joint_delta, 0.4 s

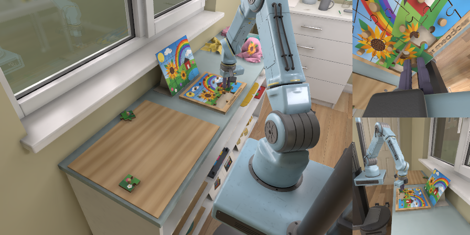R joints 50 41 1 106 -12 38 -16, 387 -381 878, -1 -1 -100, -66 -75 1, 11. Torso joints 529. Base. Camera 72 604 1504, 40 -67 -63, -86 -51 0

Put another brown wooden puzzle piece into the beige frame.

R516535490472514488506496 B500500500
